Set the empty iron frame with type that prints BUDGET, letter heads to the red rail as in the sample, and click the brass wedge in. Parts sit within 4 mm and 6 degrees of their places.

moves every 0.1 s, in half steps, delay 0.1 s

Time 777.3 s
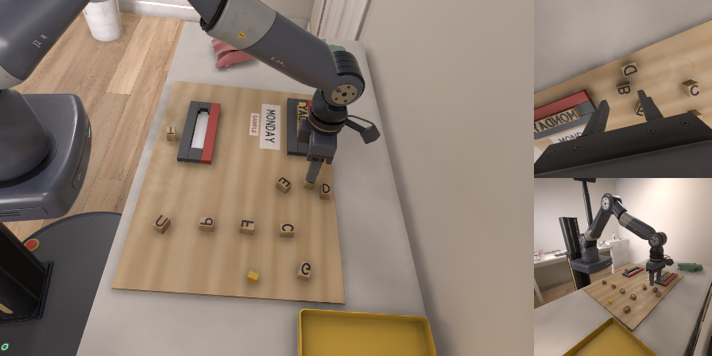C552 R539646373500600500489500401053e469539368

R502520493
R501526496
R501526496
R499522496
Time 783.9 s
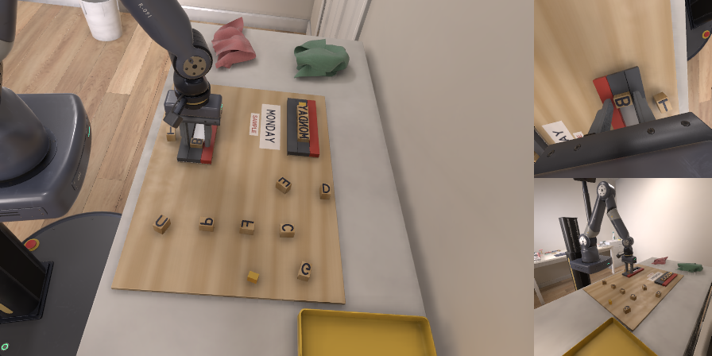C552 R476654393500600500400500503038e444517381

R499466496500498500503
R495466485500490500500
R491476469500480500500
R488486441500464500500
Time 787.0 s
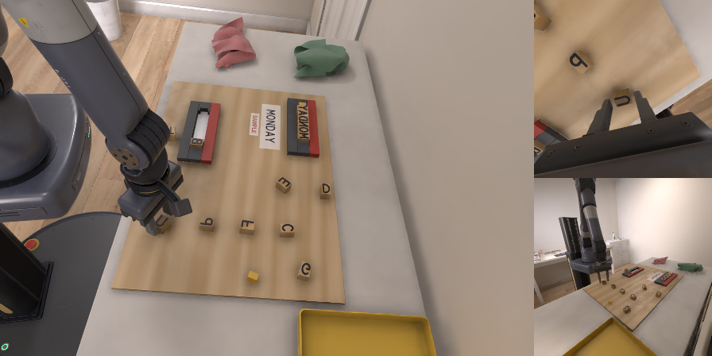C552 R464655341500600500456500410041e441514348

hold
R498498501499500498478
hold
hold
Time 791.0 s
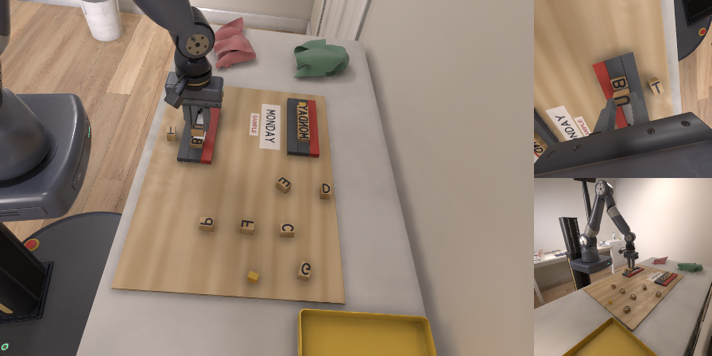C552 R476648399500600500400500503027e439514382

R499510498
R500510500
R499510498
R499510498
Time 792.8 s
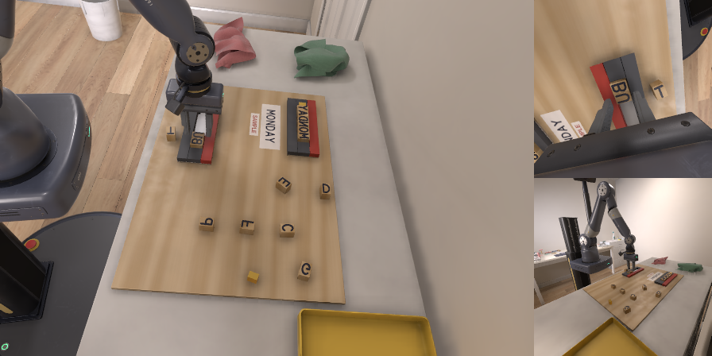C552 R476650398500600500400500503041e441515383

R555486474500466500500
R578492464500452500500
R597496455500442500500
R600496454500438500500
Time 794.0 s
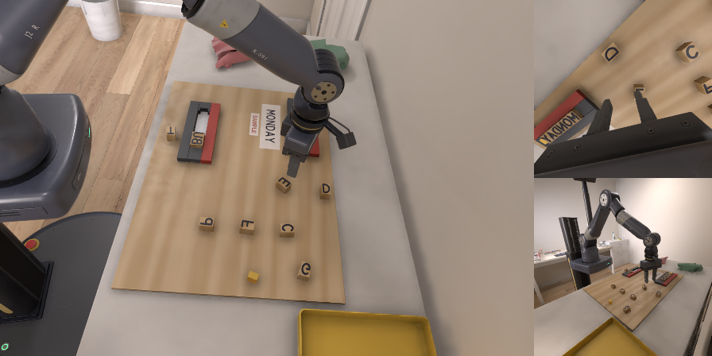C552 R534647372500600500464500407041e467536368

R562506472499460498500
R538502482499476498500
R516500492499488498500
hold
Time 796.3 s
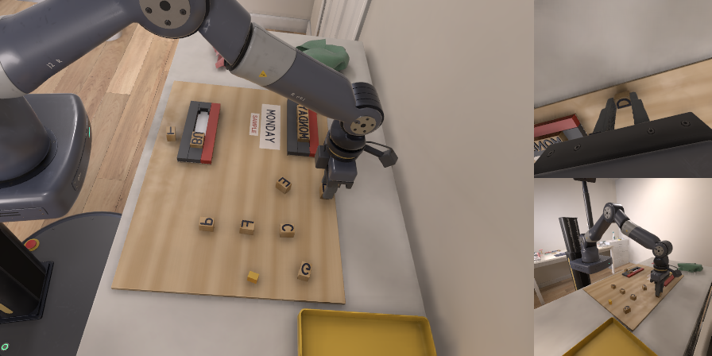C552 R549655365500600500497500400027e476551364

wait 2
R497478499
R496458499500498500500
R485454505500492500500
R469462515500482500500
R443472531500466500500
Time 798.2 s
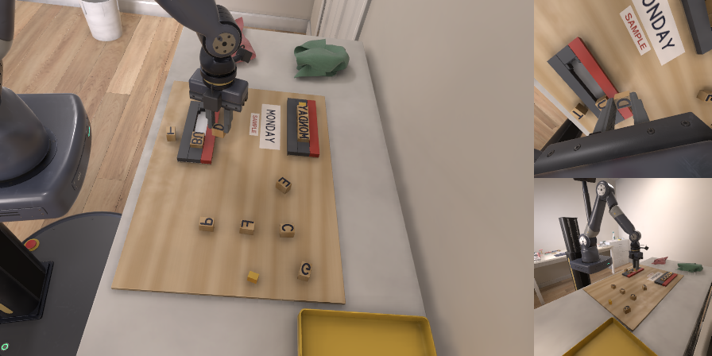C552 R486645399500600500597499476027e442516382

R461504520501476502500
R482502509502488499500
hold
R499498498
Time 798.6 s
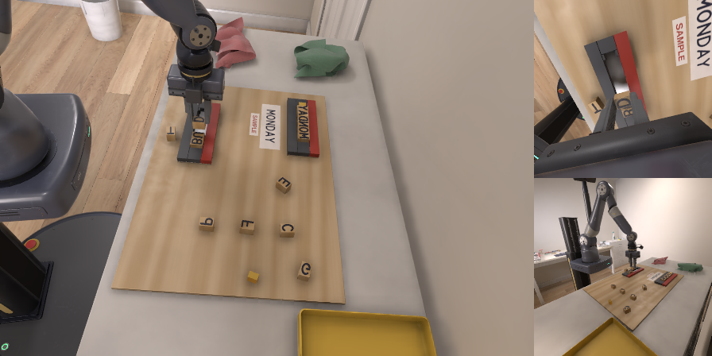C552 R476647404500600500600500497027e438514385

hold
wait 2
R501500497
hold
hold
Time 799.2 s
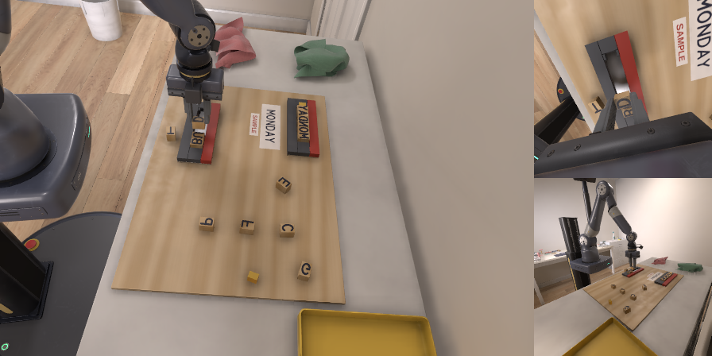C552 R476646404500600500600500497027e438514385

hold
R499502498
R499506498500502500500
R499508498
R499508498
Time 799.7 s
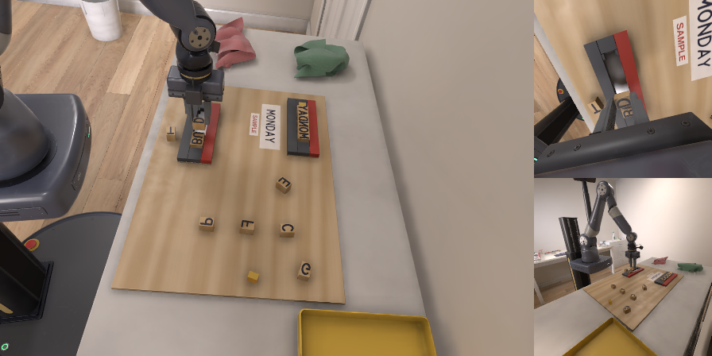C552 R477647404500600500600500497027e438515385

R497510499
R497510499
R499510498
R499510498
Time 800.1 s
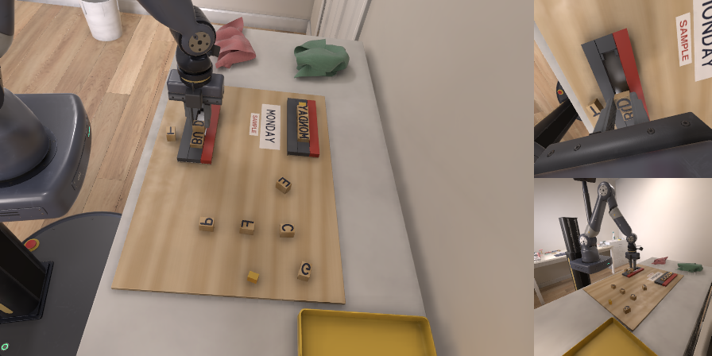C552 R476650404500600500600500496027e440516386

R499510498
R499510498
R499510498
R499510498
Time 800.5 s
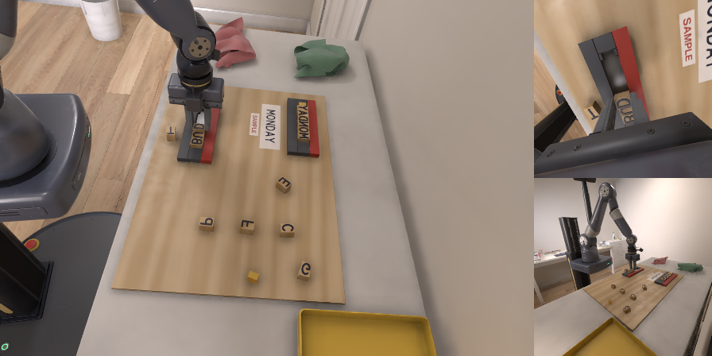C552 R476652404500600500600500496027e442517386

R499506498
R499502498500500500511
hold
R499500498
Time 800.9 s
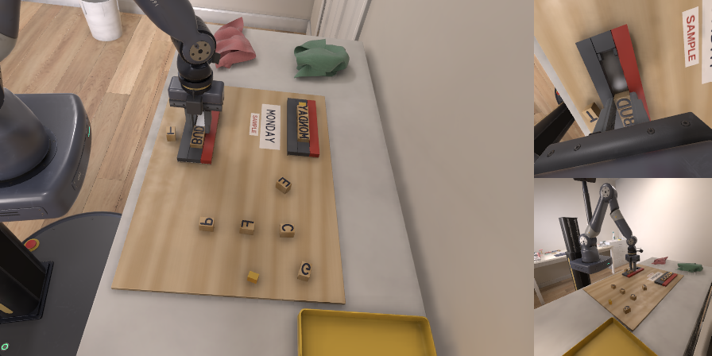C552 R476654404500600500600500496031e443518387

R499500498
hold
hold
R499482498
R501466496500502500503
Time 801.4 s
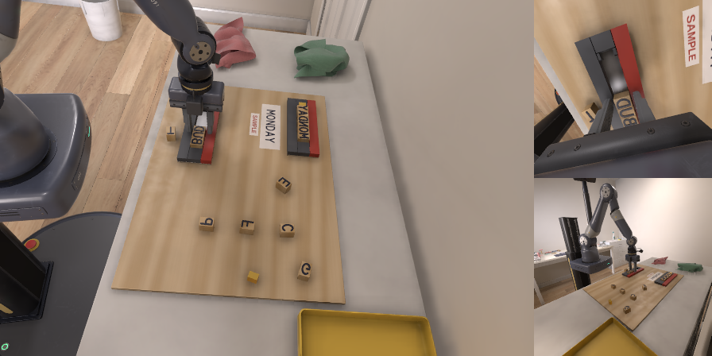C552 R476654404500600500600500496038e443518387

R507466485500508500500
R517478471500518500500
R538486444500534500500
R555492421500548500500
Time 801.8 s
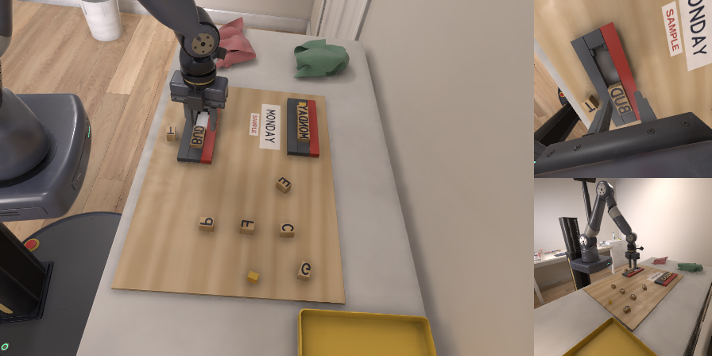C552 R480647399500600500599500486041e440515383

R564496405500558500500
R571496394500564500500
R572498392500566500500
R571498394500564500500
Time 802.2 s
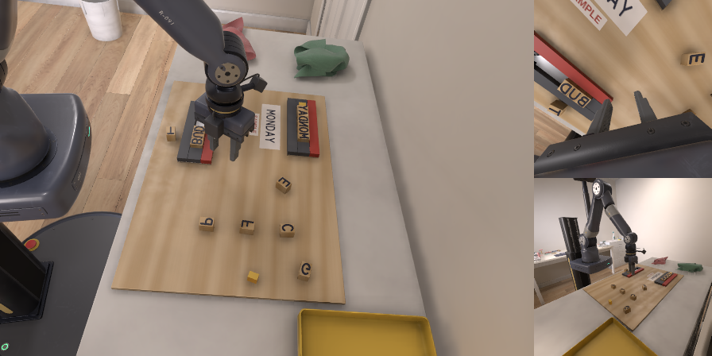C552 R494646378500600501583500444041e446517372

R573500394498564501500
R574500391498566501500
R572500396499564498500
R571500394499564498500
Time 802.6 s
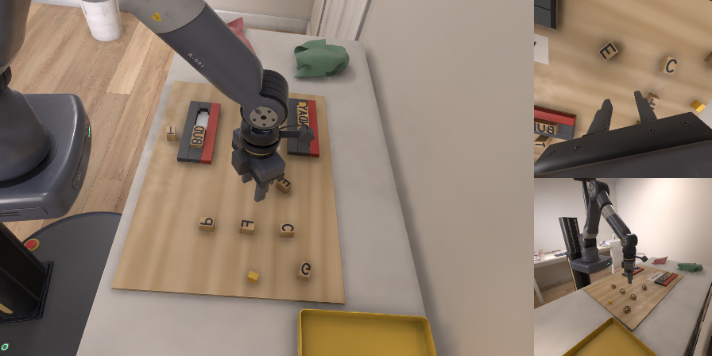C552 R510647354499600501546501411041e454522360

R572502392500566500500
R570506397498564501500
R565510403497560499500
R559510414499552498500
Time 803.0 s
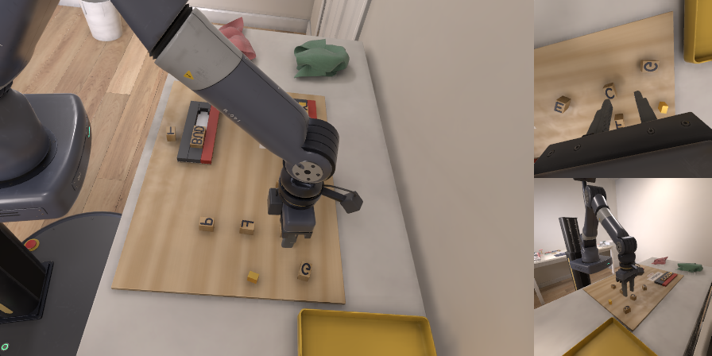C552 R526648331499600500498500400041e462532347

R543506436499540498500
R525504464500524500500
R511502483500510500500
hold
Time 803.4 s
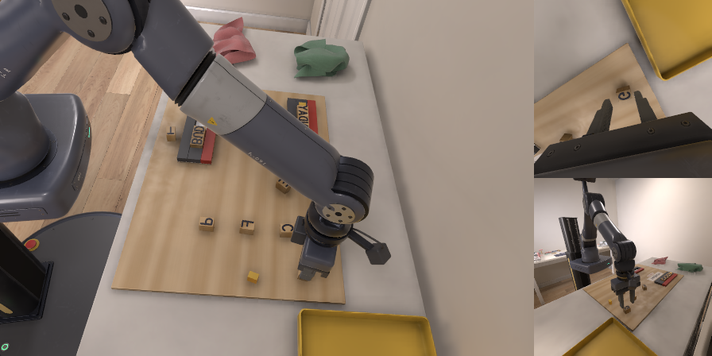C552 R534650319500600501472501404041e467542340

hold
hold
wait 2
R497496503
hold
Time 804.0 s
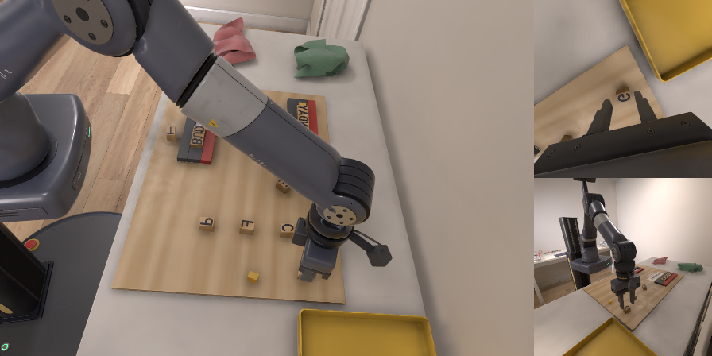C552 R534650319500600501472500404041e468542340

hold
hold
R497514499
R497530497499498498500
R499530496
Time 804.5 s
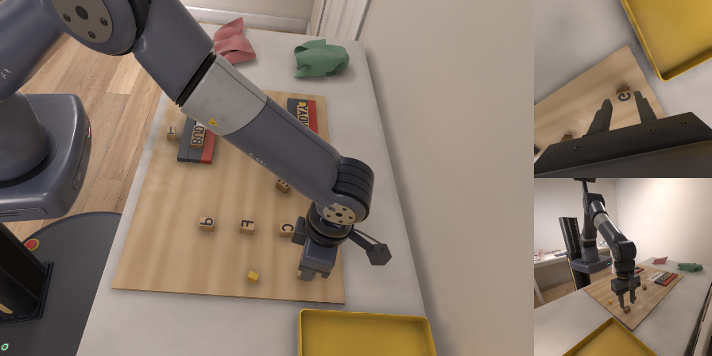C552 R534651319500600501472500404041e468543340

R499518498
hold
hold
R498498501500500500478
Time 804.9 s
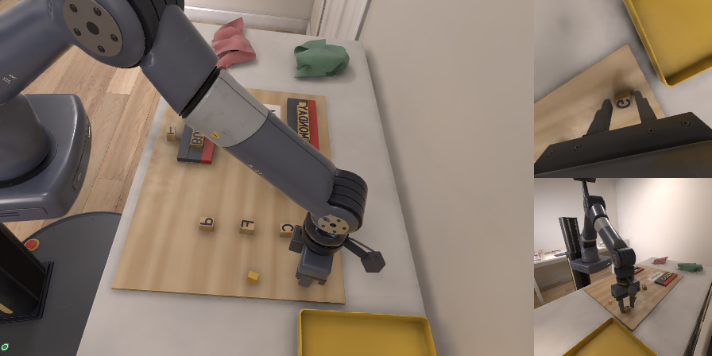C552 R534656318500600500473500404041e469545339

hold
hold
hold
hold
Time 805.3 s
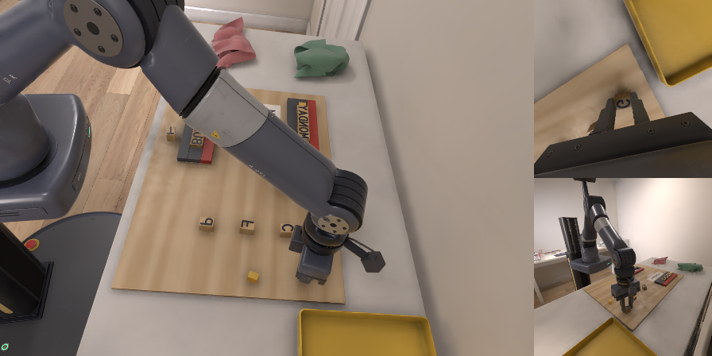C552 R534656318500600500473500404027e469545339

hold
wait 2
R497478499
R496456501500498500500
R489454512500492500500
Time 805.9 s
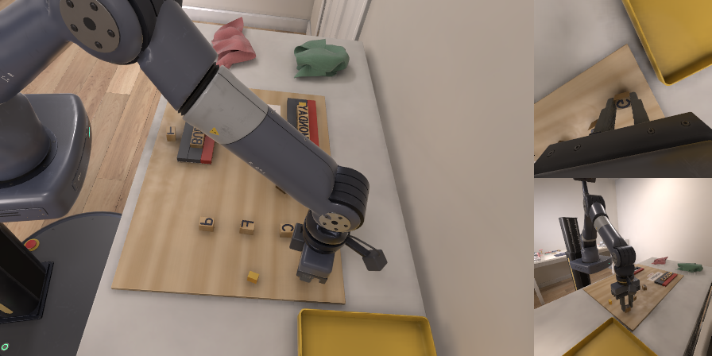C552 R534653318500600500474500404027e469544339

R480462528500484500500
R465474552500472500500
R450484575500458500500
R440492589500448500500
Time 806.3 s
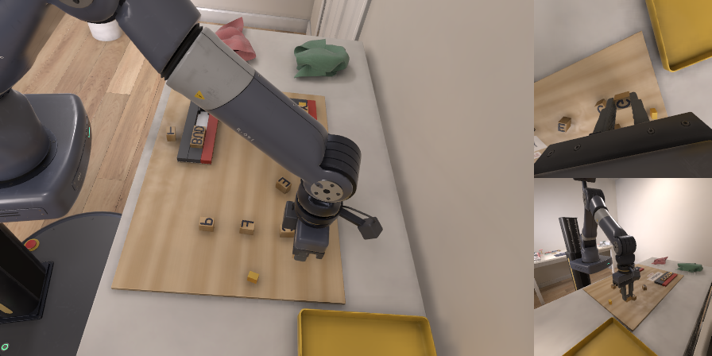C552 R529646327501600500490500401027e464536343

R435494597500444500500
R433496600501444502500
R435498597501444502500
R435500597500444500500
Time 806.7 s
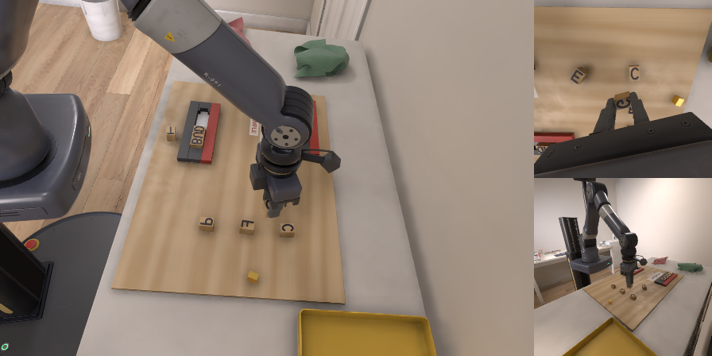C552 R515645348500600500532500405027e457525354

R433500600500442500500
R435498597500444500500
R437498597501446502500
R435500599503444501500
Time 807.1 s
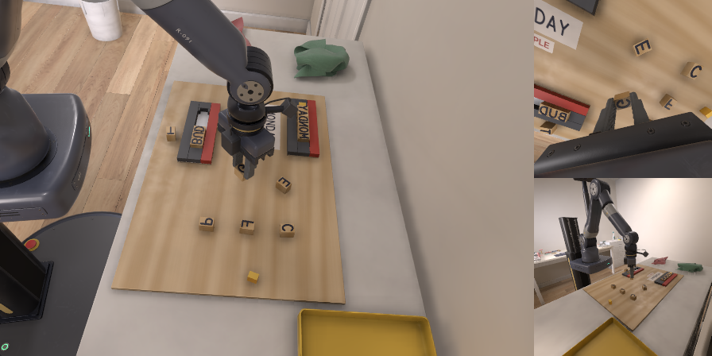C552 R501645370500600499569499428027e450519365

R437500597502444499500
R437502597500444500500
R438504596501446502500
R439508592503448501500
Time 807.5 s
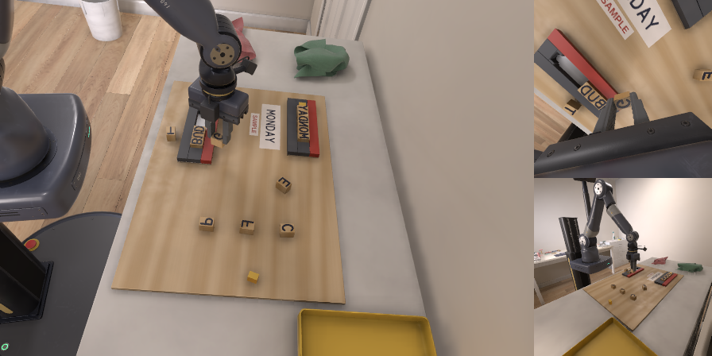C552 R487645392500600499593499464027e443515377

R446508581502452499500
R461506558500466500500
R477504536501480502500
R490500514503492501500
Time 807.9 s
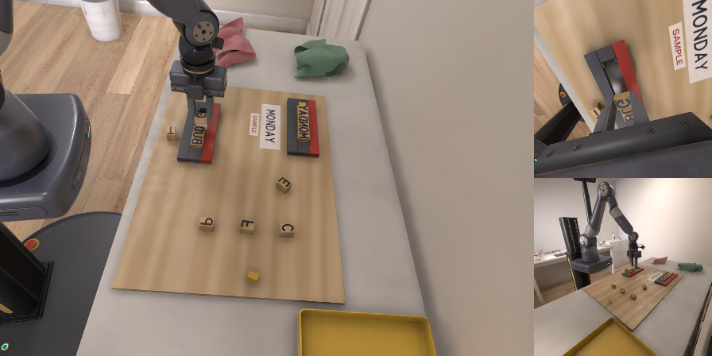C552 R477647408500600499600500494027e438515386

hold
hold
R499500498500500500500
hold
hold
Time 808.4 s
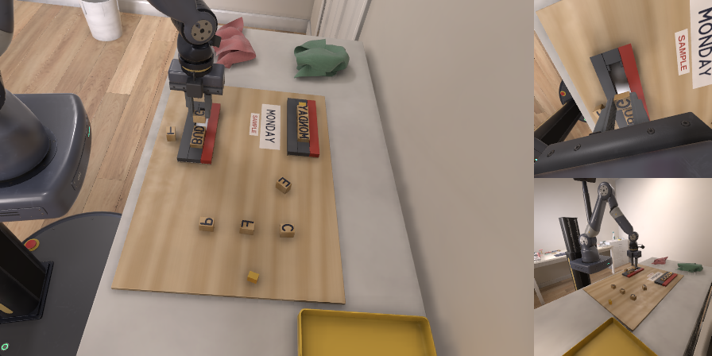C552 R476647409500600500600500496027e438515387

R501500497
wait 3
R499500496
R499504496500498500500
R501508497
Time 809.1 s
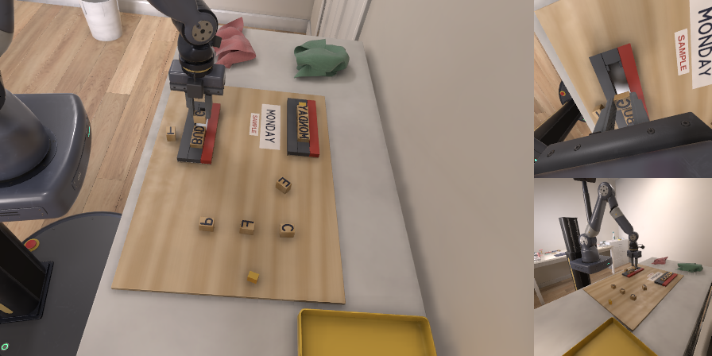C552 R477647409500600500600500496027e438515387

R501510497
R499510498
R497508499
R499512496499500498500
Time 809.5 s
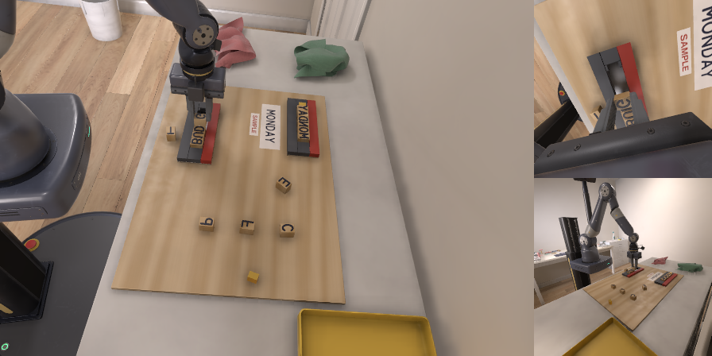C552 R477649409500600500600500497027e440516388

R499512498
R499510498
R499510498
R499510496
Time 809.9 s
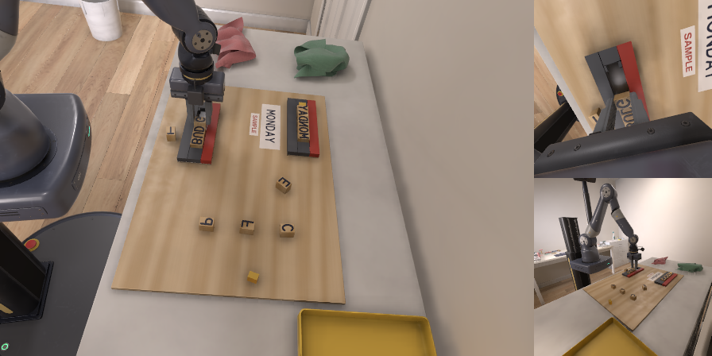C552 R477652409500600500600500497027e441518389

R499510496
R499506496
R499504496500500500511
hold
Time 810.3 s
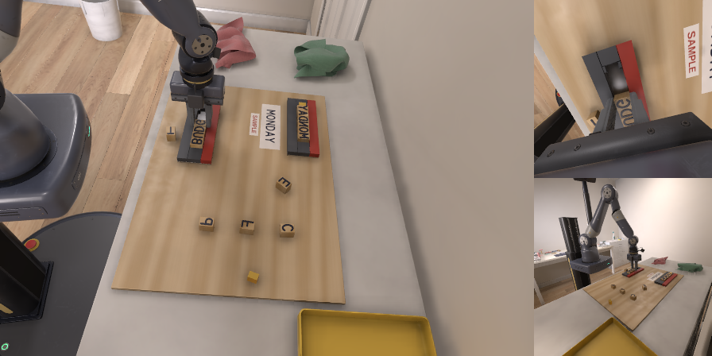C552 R477654409500600500600500497027e443519390

hold
hold
hold
hold
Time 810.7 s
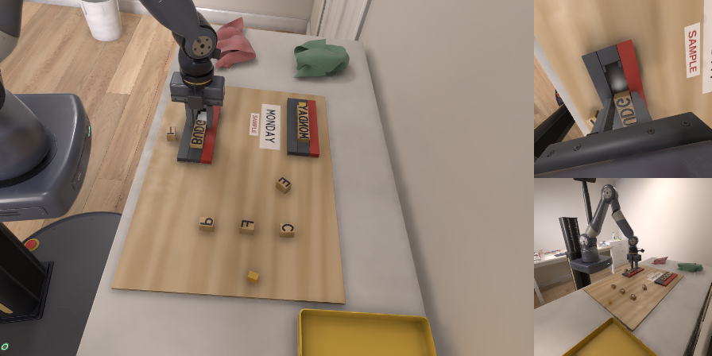C552 R477654408500600500600500497037e443519390

hold
hold
R499482498
R501466497
R509466490500504500503
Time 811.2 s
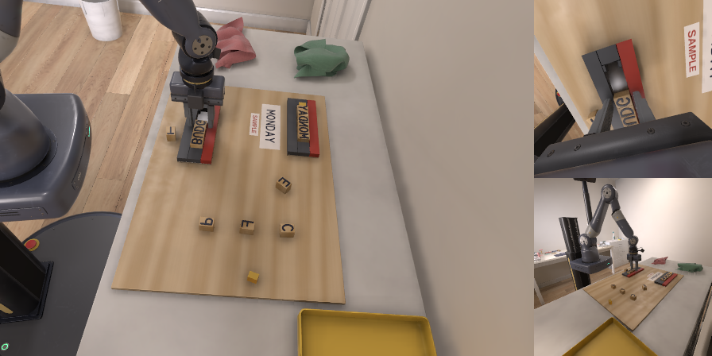C552 R477653408500600500600500497038e442518389

R522476479500510500500
R542484462500518500500
R560490447500524500500
R577496435500530500500
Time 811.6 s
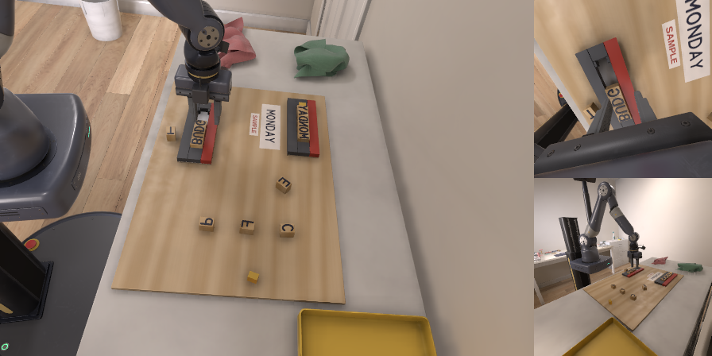C552 R482647404500600500599500490041e441516385

R582498431500534500500
R583498428500534500500
R583498428500534500500
R583502428500534500500
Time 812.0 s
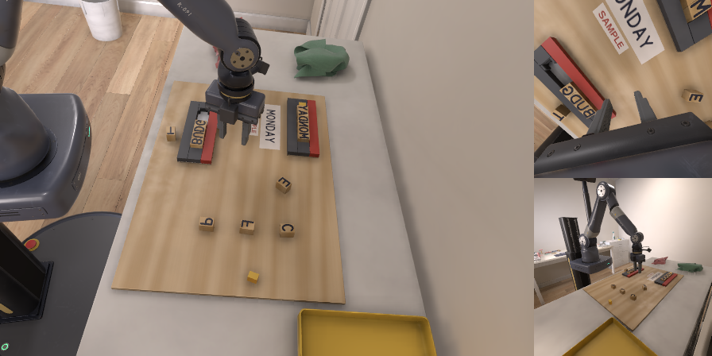C552 R499647389500600500594500466041e449520376

R582506431499532498500
R575510435499530498500
R568510440500528500500
R550508457500520500500
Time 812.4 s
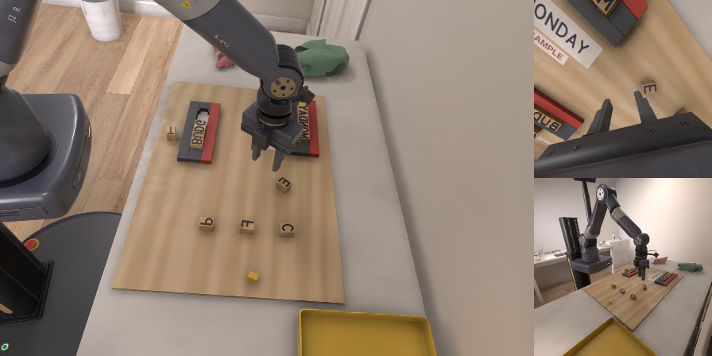C552 R517648374500600500583500444041e459527369

R531504474497512499500
R513500489497506499500
hold
hold
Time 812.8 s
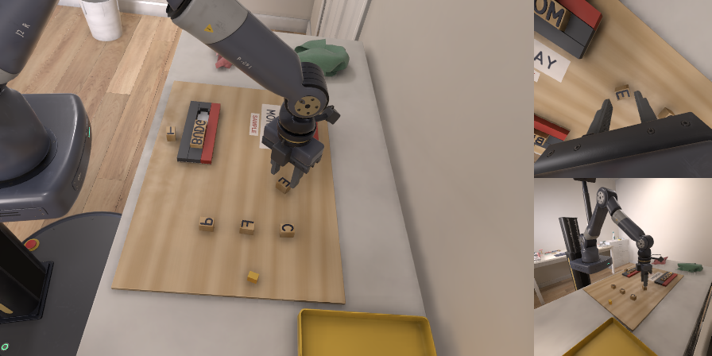C552 R525649367500600500576500435041e463532365

hold
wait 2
R496498499
hold
R498498501
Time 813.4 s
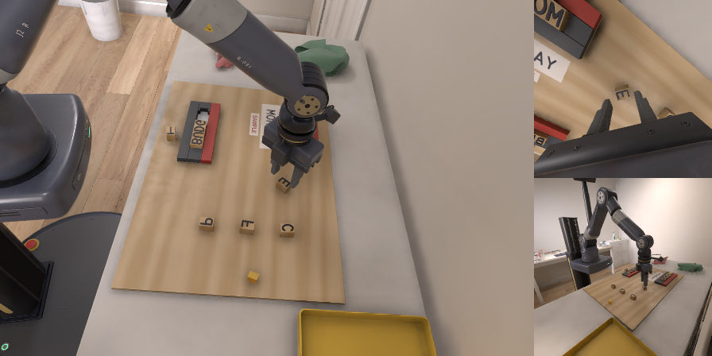C552 R525649367500600500576500435041e463532365

hold
hold
R499514498
R501528497
R502528499
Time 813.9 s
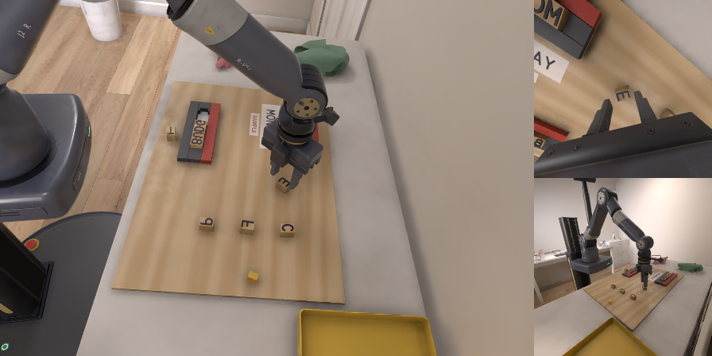C552 R525652368500600500576500435041e464532365

R500520500
hold
R497502499
R497498499502500499478
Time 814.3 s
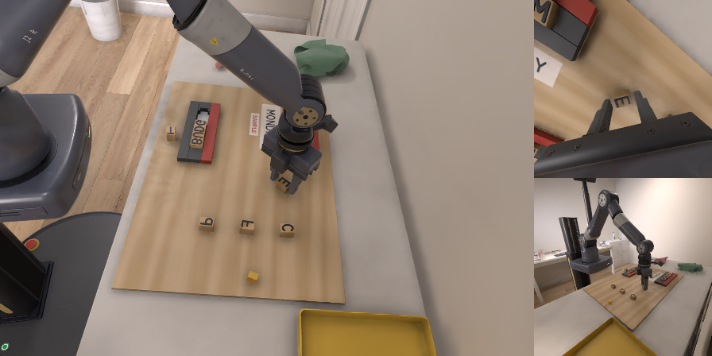C552 R525655368500600500576500435041e466535366

hold
hold
hold
hold
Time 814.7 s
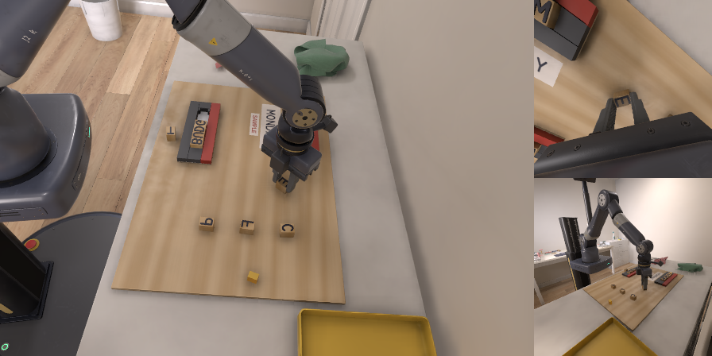C552 R525655368500600500576500435027e466535365

hold
R497478499
R496458501500502500500
R489454506500512500500
R482462515500524500500
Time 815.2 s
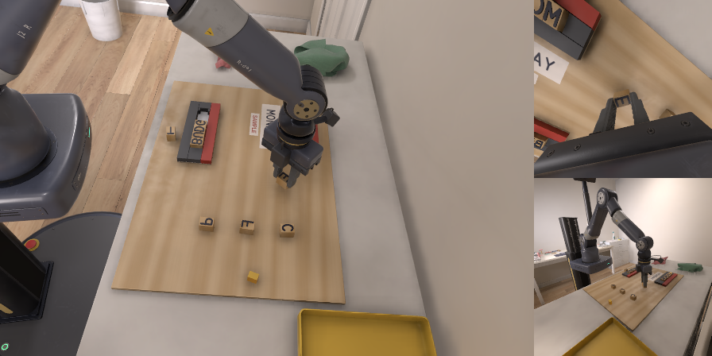C552 R525650368500600500575500434027e464532365

R468474528500546500500
R453484542500566500500
R444492552500578500500
R437496556501586502500
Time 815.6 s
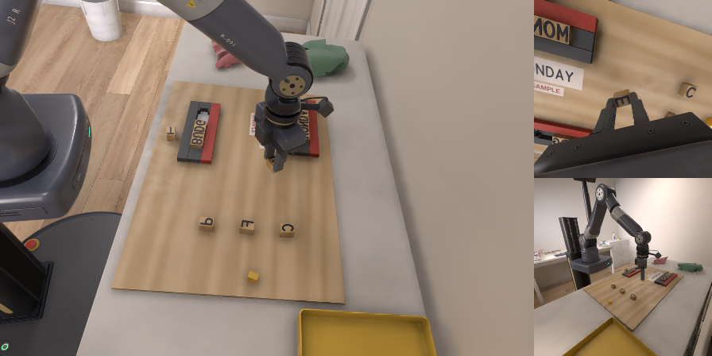C552 R517645375501600500543500410027e458526368

R439496555501588502500
R438496558503590501500
R438498558502590499500
R437500556500590500500
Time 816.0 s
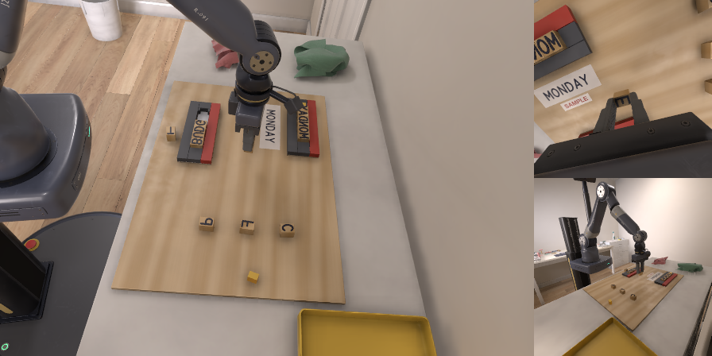C552 R504644388500600500478500402027e451521375

R437500556501590502500
R437500556503590501500
R439502555502588499500
R439504555500590500500
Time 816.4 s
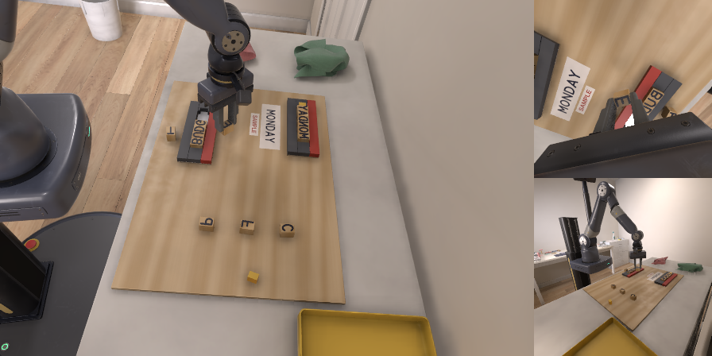C552 R490645401500600500422500438027e444517381

R442506552501584502500
R448508546503574501500
R463506532502554499500
R478504521500536500500
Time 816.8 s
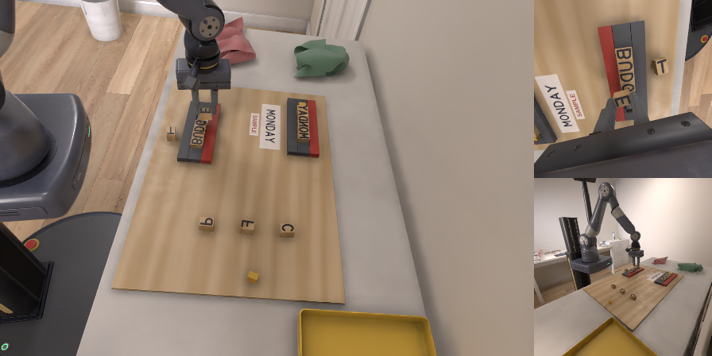C552 R479646412500600500400500492027e439516388

R488502508
R496500501501504502500
hold
hold
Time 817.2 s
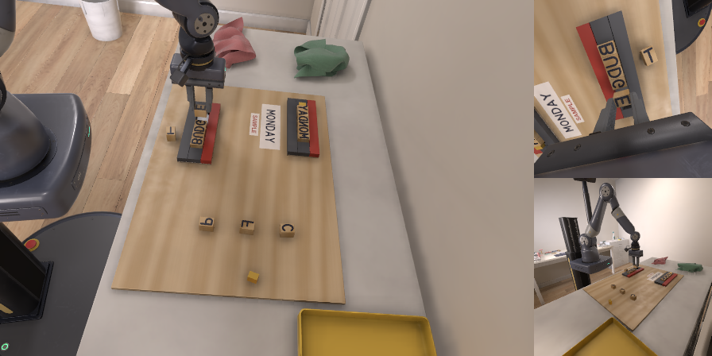C552 R477647414500600500400500503027e438516390

hold
hold
hold
R501498496
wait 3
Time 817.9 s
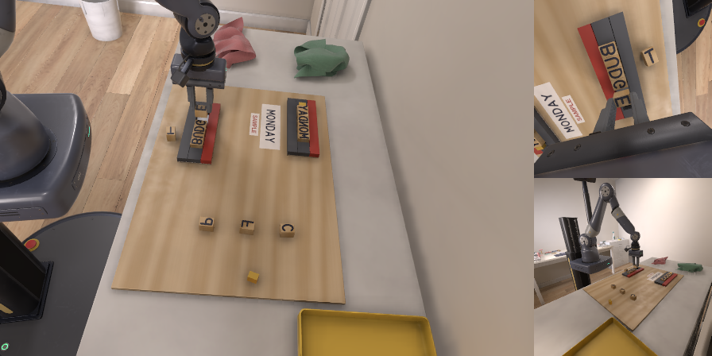C552 R477647414500600500400500503027e438516390

R500502500
R500506500499502498500
R500510500
R497510499
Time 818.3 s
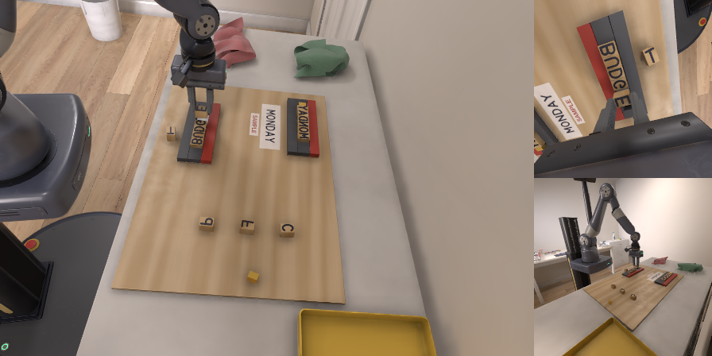C552 R477648414500600500400500503027e438516390

R499510498
R499510498
R499510498
R499510498
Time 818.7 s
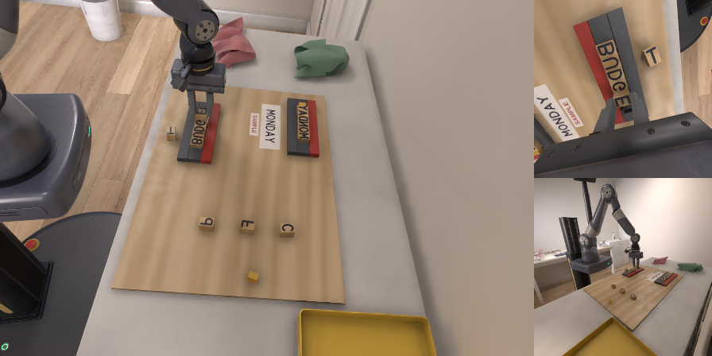C552 R477650414500600500400500503027e440518391

R499510498
R499510498
R499510496
R499510496
